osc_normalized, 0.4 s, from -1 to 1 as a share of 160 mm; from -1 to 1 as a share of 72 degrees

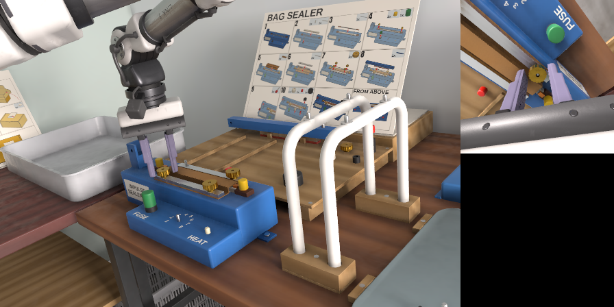R 591 106 62, 0 0 -100, -76 65 0, 31. Base. Camera 113 -474 328, 71 62 -33, 60 -78 -15

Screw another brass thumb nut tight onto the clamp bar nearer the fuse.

[0.000, 0.000, 0.000, 0.001, 0.000, 0.004, 0.75, 0.000, 0.000, 0.000]
